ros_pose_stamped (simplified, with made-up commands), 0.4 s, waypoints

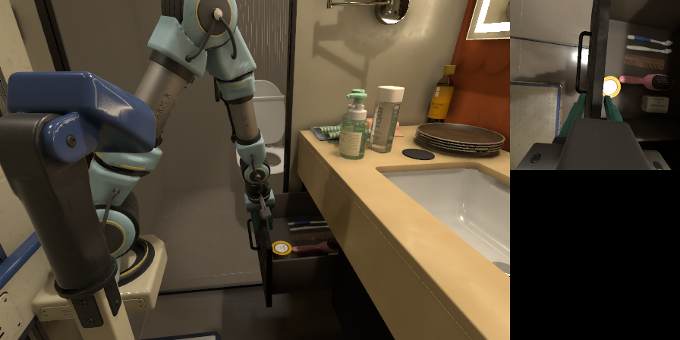R 398 -461 606, 25 -13 -96, -1 -99 13, 34. Camera -284 -369 1117, 90 -9 -42, -11 -99 -1
pose: {position: {x: 0.3982, y: -0.4611, z: 0.6062}, orientation: {x: 0.990, y: 0.004, z: 0.125, w: 0.064}}
gripper: {position: 0.0342}

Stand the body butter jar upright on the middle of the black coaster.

pose: {position: {x: 0.3965, y: -0.4712, z: 0.6508}, orientation: {x: 0.987, y: 0.084, z: 0.130, w: 0.048}}
gripper: {position: 0.0512}
